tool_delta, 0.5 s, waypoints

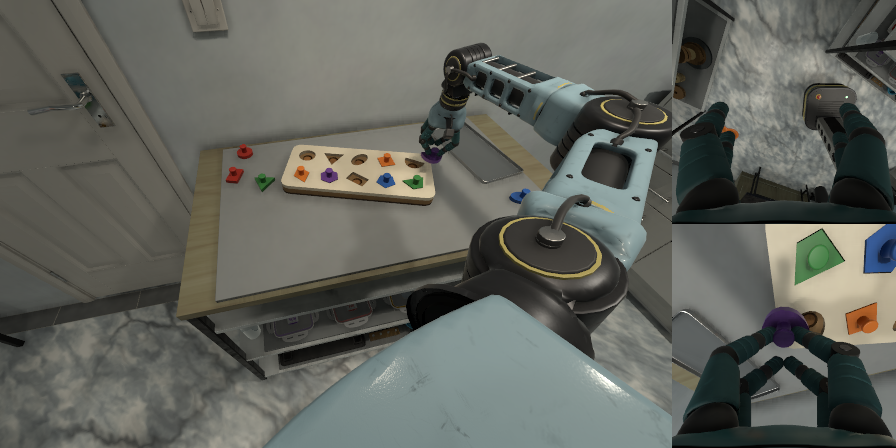R 271 438 625, 3 99 16, -98 0 19, 12, tips 19 -14 131, 19 14 131, -19 7 129, -19 -8 129. L -533 305 -123, 0 100 0, 73 0 68, 112, tips 19 66 131, 19 -66 131, -19 -66 131, -19 66 131. Base. Head -43 51. Camera 551, 0 78 63, 100 0 0

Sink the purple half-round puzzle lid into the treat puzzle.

R481535536510499551488t500505498i500493498m500500500r500500500 L500500500 B500500500
